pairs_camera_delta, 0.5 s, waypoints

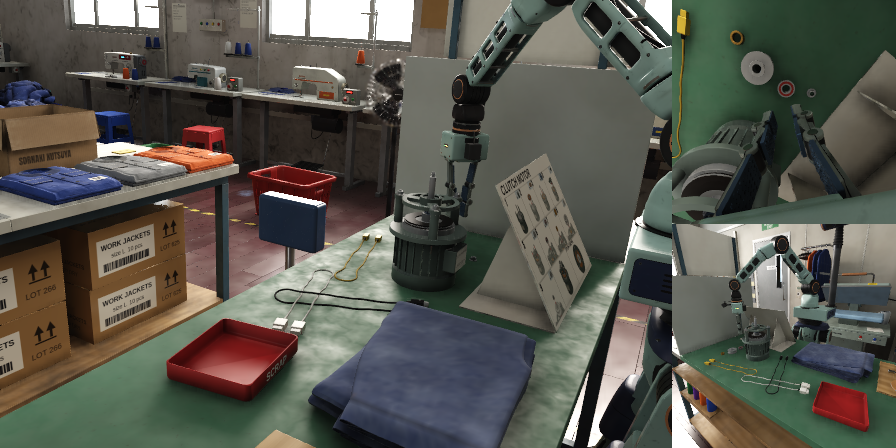R 293 -39 1424, -5 95 31, 95 -5 30, 23. Base. Camera 520, 5 -95 -31

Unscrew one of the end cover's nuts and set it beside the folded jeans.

position x=-1 y=-71 z=-39 rotation rx=-1.7 ry=+32.4 rz=+10.5 | base forward=+0 left=+0 turn_left=+0.0
